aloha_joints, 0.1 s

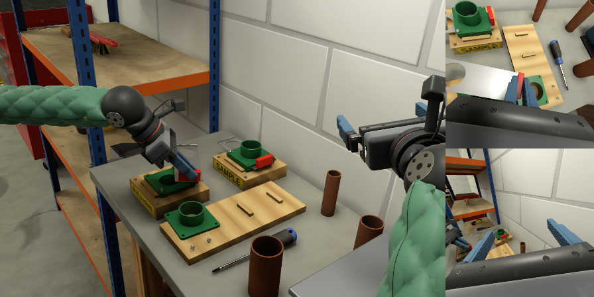R joints 28 30 -11 107 77 -46 140, 874 -220 347, 67 73 -7, 73 -65 20, 110. L joints 47 48 -61 114 -133 59 26, 779 141 115, 51 -38 -77, -57 -82 2, 11. Torso joints 707. Base. Camera 306 -479 599, 59 65 -48, 74 -67 2
[0.816, 0.832, -1.058, 1.987, -2.323, 1.035, 0.462, 0.10, 0.491, 0.526, -0.188, 1.868, 1.338, -0.809, 2.436, 1.00, 0.707, 0.000, 0.000, 0.000]

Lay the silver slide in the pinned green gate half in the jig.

[0.781, 0.827, -1.031, 2.012, -2.457, 1.120, 0.649, 0.00, 0.491, 0.526, -0.188, 1.869, 1.338, -0.809, 2.437, 1.00, 0.707, 0.000, 0.000, 0.000]
